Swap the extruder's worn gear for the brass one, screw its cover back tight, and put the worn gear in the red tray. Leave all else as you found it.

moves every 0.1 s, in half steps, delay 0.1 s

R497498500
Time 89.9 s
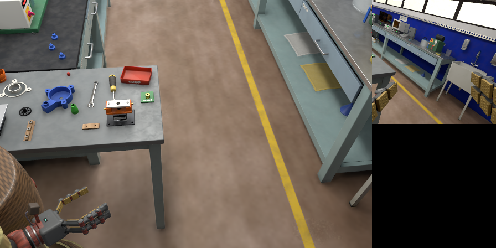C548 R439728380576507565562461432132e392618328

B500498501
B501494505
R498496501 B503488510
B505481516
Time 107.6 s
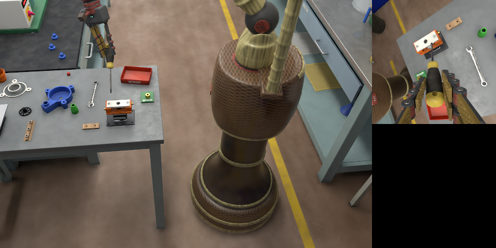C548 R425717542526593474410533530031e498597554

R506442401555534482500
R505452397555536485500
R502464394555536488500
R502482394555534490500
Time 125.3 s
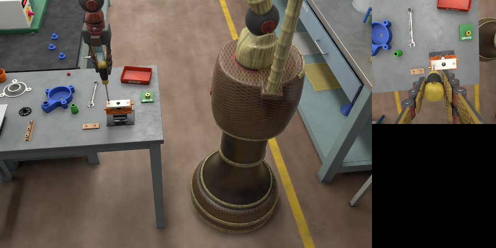C548 R427711509500600502600500496031e516585529

R507496499497630500500
R506494500497630500500
R504494499497630500500
R503496497497630500500
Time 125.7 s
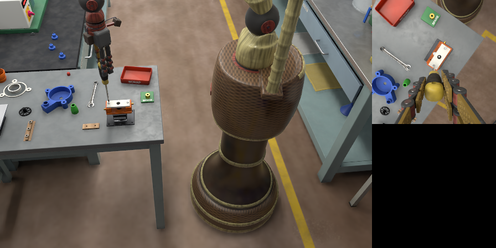C548 R428711508501600501559500419031e516585529

R503496497497630500500
R503496497497630500500
R503496497497630500500
R500496497497630500500
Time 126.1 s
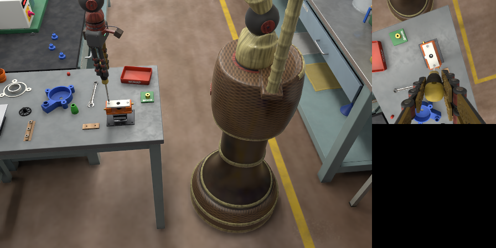C548 R428711507502600500473500404031e516585529

R499496498497630500500
R497496500497628500500
R498498501498628501500
R498500501498630501500
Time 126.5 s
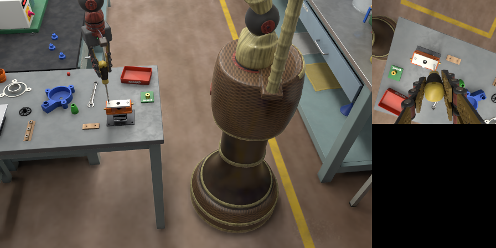C548 R427711507501600499408500460031e516585529

R500504503498628501500
R500510503497618500500
R500516503497592500500
R501512502498522501500
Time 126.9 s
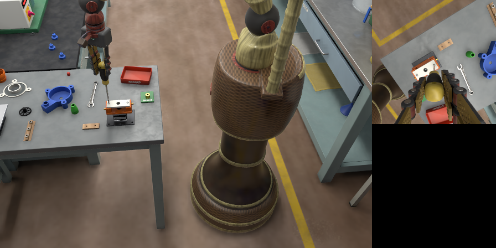C548 R426712507499600499410500544031e515586529

R506508500500446500500
R508506501503396500500
R508506501503376500500
R508506504503370500500
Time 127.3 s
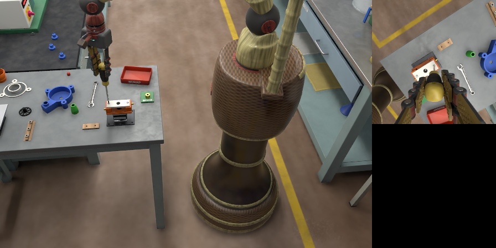C548 R426713506499600499404499528031e515586529

R508506504502368499500
R508506506502368499500
R508506506503368500500
R508506506503368500500
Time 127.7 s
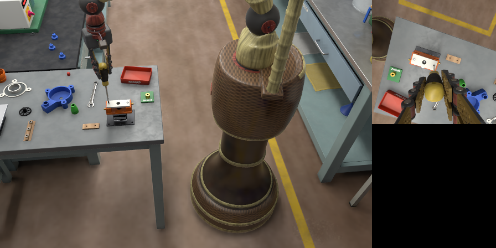C548 R427713507501600499418500443031e515586529

R508506506503368500500
R505506506503368500500
R504506507503368500500
R504506507503368500500
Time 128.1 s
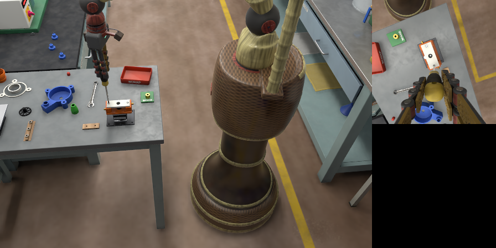C548 R428713507501600500492500400031e515586529

R502506506503368500500
R502506506503368500500
R500506506503368500500
R500506506503368500500
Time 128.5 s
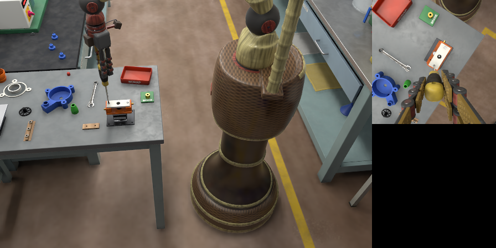C548 R427713508501600501573500431031e515586529

R500506503504368502500
R501506502504368502500
R500506500504366502500
R500506500503366500500
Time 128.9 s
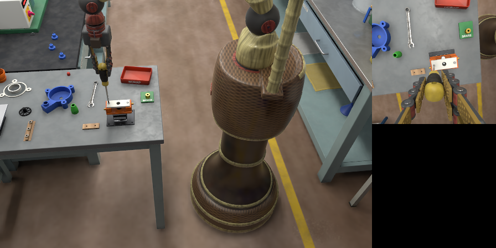C548 R426713509500600501599500514031e515587529

R500506500503370500500
R502506499503388500500
R503506500501412502500
R504506502501448502500
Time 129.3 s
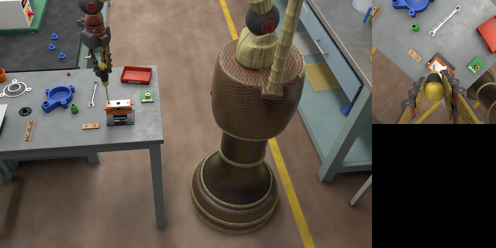C548 R426713508499600501555500584031e514587529

hold
R504506502501494502500
Re479494494
Re479494494
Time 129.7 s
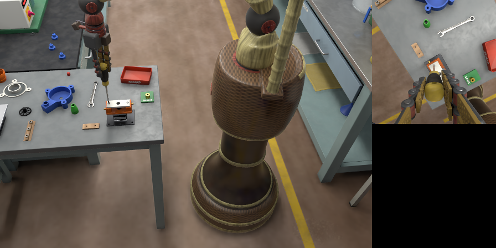C548 R426713508499600501535500594031e515587529

hold
hold
R504492505498530501500
R505480506498564501500
R506476508498596501500
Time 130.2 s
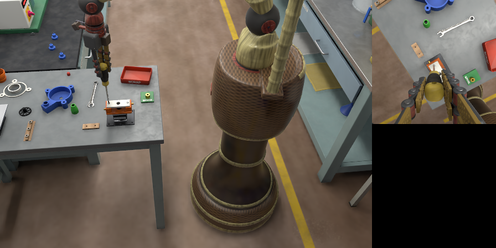C548 R426713508499600501540500592031e515587529

R508482506497616500500
R510492505497628500500
R508496504497630500500
R506496500497630500500
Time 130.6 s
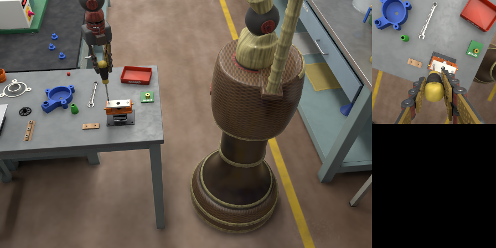C548 R427710509499600501592500539031e517585529

R506496500497630500500
R506496500497630500500
R508496501497630500500
R507496499497630500500
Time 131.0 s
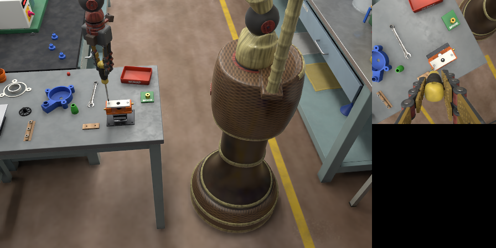C548 R427710509501600502588500453031e516586529

R506496498497630500500
R503496497497630500500
R503496497497630500500
R503496497496630501500
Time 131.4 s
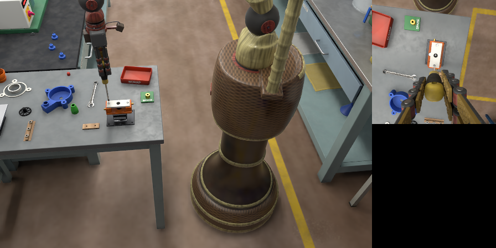C548 R428710508502600501518501402031e516586529

R503496497496630501500
R502496499497630500500
R499496498497630500500
R497496500497630500500
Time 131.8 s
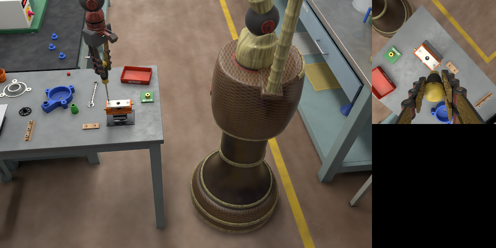C548 R428710507501600499434500425031e517586529

R497496500497628500500
R498494501497628500500
R500496503498628501500
R498500504498618501500
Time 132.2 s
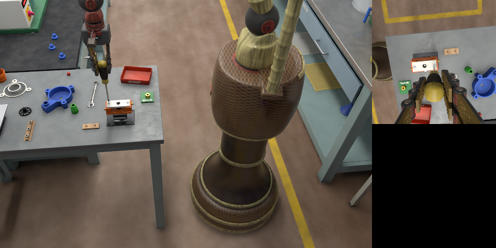C548 R427710506501600499400501504031e516586529

R500504503498600501500
R500502503498560501500
R503498503500524500500
R504496502500504500500
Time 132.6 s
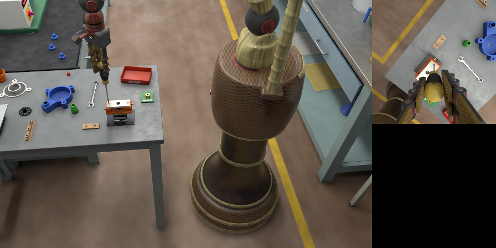C548 R426711507499600499424500565031e516586529

R504496502
hold
R503500503
R501510502
R503514500500480500500
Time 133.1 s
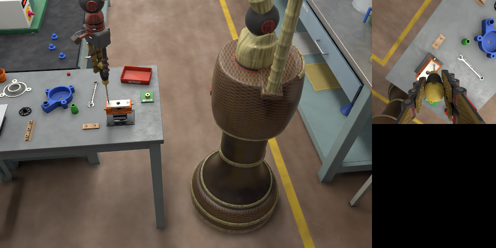C548 R426712507499600499426499567031e516586529

R504508499500442500500
R506506500501404502500
R508506501503382500500
R507504502503374500500
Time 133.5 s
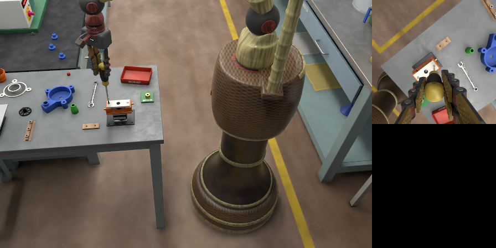C548 R426713506499600499407499538031e515587529

R508504504503370500500
R508504506502370499500
R508504506502368499500
R508504506503368500500
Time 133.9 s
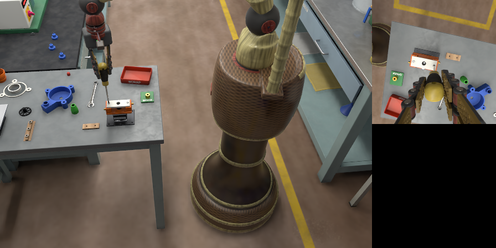C548 R427713506500600499412500453031e515587529

R508504506503368500500
R505504506503370500500
R504504507503370500500
R504504507503370500500
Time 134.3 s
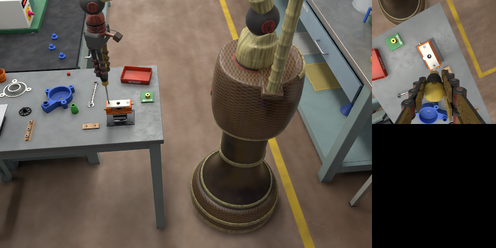C548 R428713507501600500481500402031e515587529

R502504506503368500500
R501504507503368500500
R500504506503370500500
R500504506503370500500
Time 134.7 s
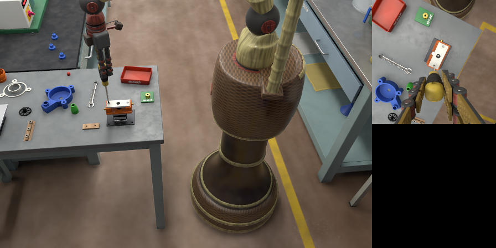C548 R427713508501600501565500424031e515587529

R500504503503370500500
R498504501503368500500
R498504501504368502500
R500504500503368500500
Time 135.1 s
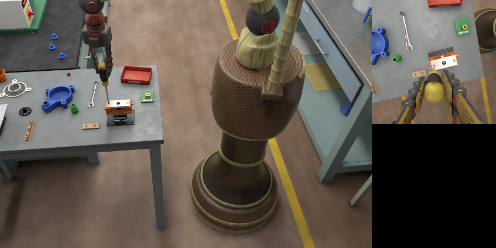C548 R426713509500600501600500503031e515587529

R500504500503370500500
R500504500503380500500
R502504499501398502500
R503504500501430502500
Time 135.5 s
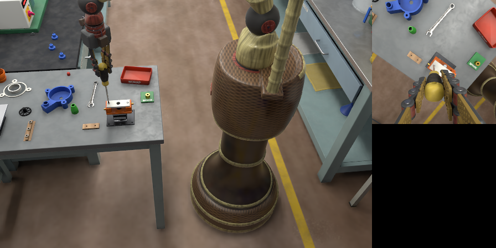C548 R426713508499600501562500578031e515587529

R504504502501466502500
R504504502
R504504502500498500500
hold
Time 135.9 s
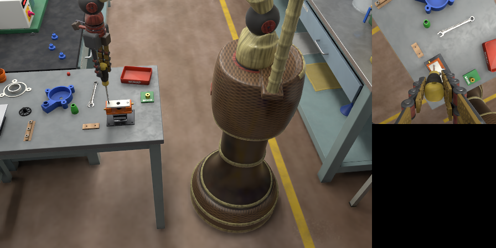C548 R426713508499600501535500594031e515587529

hold
R504490505498530501500
R505480506498564501500
R505478506497598500500
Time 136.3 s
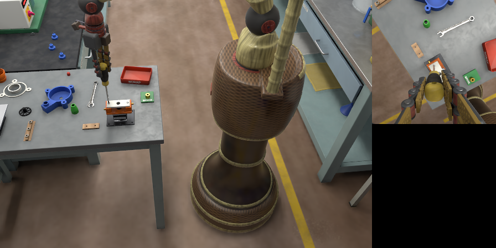C548 R426713508499600501540500592031e515587529

R507484505499616498500
R508492504497628500500
R507496502497630500500
R508496504497630500500
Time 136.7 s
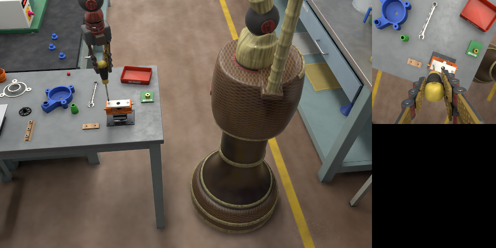C548 R426710508500600502592500539031e516586529

R507496502497630500500
R507496502497630500500
R507496499497630500500
R507496499497630500500
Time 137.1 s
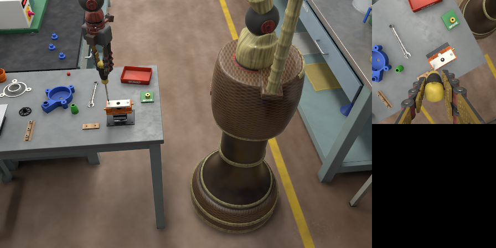C548 R427710508501600501588500452031e517586529

R506494498497630500500
R505496496497628500500
R503496497497628500500
R503496497497630500500
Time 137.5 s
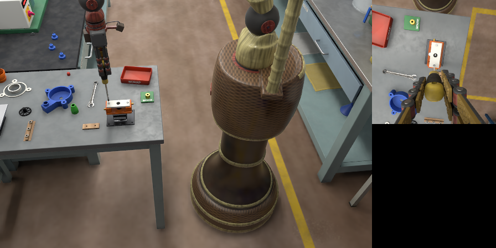C548 R428710508501600500518500402031e517586529

R500496497497630500500
R500494497497630500500
R499496498496630501500
R500496500496630501500
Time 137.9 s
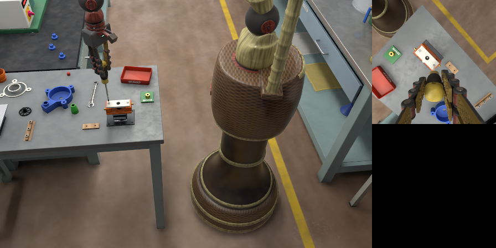C548 R428710507501600499435501424031e517586529

R498496501497630500500
R497498503497630500500
R497504503497628500500
R500512503498618501500
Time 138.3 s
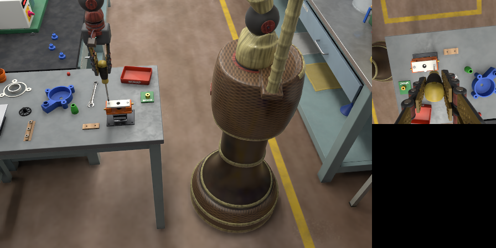C548 R427710506500600499400500504031e517586529

R500516503498592501500
R501512502500520500500
R504506502500446500500
R507506502501396502500
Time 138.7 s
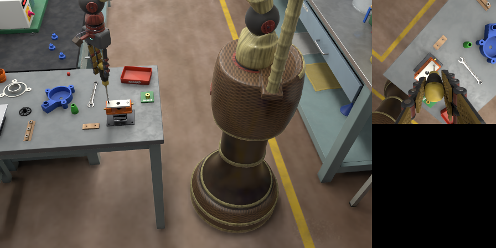C548 R426712507499600499418500558031e516587529

R508504501503378500500
R508504501503370500500
R508504504503368500500
R508504506501368502500
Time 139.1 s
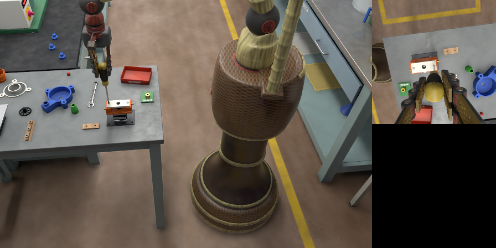C548 R427713506500600499401500485031e515587529

R508504506501368502500
R506504508503368500500
R505504506503368500500
R504504507503368500500
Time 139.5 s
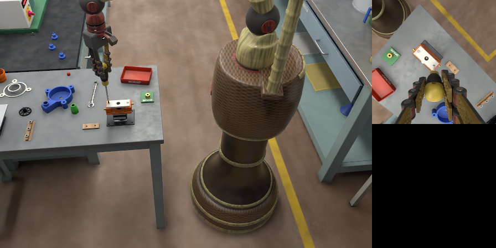C548 R428713507501600499450500413031e516587529

R504504507503368500500
R504504507503368500500
R502504506503368500500
R502504506503368500500
